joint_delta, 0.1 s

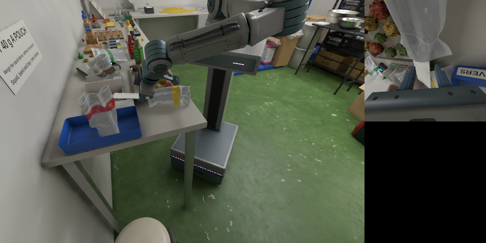R joints -44 86 -74 108 56 53 10, 493 -171 888, -23 -56 -79, 77 39 -50, 42. Torso joints 596. Base. Camera 938 211 1236, -68 -31 -66, -42 91 0

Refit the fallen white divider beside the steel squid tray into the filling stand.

R512503508499506488491500 B500500500
